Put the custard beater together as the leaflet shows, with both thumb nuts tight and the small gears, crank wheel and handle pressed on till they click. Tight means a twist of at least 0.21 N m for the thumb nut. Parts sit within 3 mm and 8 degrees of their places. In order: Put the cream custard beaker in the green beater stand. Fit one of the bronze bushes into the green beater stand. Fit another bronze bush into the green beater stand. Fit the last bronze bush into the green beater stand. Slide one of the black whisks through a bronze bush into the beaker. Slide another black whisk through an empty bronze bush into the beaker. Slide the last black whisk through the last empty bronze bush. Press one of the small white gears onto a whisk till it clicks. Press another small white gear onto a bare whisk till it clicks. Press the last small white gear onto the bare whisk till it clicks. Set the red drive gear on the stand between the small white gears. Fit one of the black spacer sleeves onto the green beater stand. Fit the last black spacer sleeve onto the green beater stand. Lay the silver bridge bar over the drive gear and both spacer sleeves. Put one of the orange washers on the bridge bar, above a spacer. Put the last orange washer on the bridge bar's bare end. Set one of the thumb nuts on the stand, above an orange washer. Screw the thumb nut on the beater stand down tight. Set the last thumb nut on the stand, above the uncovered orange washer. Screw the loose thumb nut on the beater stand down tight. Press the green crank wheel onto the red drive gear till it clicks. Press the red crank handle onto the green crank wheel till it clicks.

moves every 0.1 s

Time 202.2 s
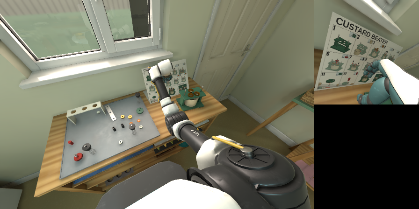C549 R504622411501600501513499599051t515513625i524580626m506580626r490540566l479539560e516605314 E475548

R443494493500482501500
R443494494500482501500
R443493494500482500500
R443494493500482500500
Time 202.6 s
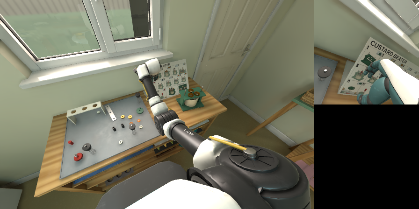C549 R481620409501600501486499599051t515513625i524580626m506580626r490540566l479539560e504600313 E475548

R445496493500482500500
R448503494500483500500
R455512495500484500500
R470521496500486501500
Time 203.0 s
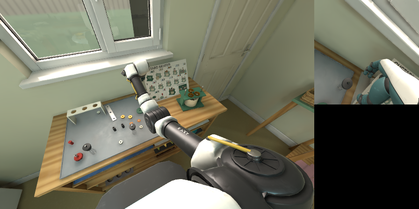C549 R459622407501600501462500593051t515513625i524580626m506580626r490540566l479539560e495594313 E475548

R485526497500489501500
R496525498500493501500
R499518498500496500500
R500508498
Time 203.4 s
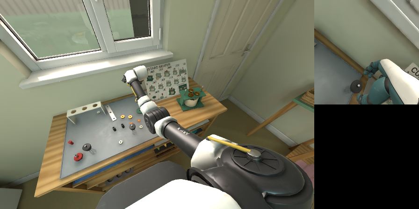C549 R455632407501600500451500587051t515513625i524580626m506580626r490540566l479539560e495595312 E475548

R499502498
hold
hold
hold
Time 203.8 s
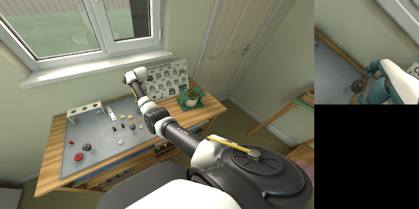C549 R455633407501600500451500587051t515513625i524580626m506580626r490540566l479539560e495595312 E475548

R500506499
R499514500
R499518499
R499516499500500501500
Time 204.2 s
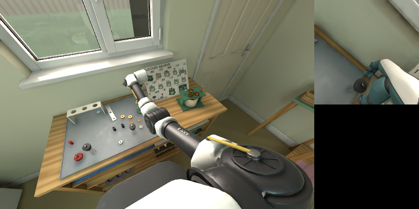C549 R455639407501600500451500587051t515513625i524580626m506580626r490540566l479539560e495595312 E475548

R500514498
R500509498
R500504498
hold
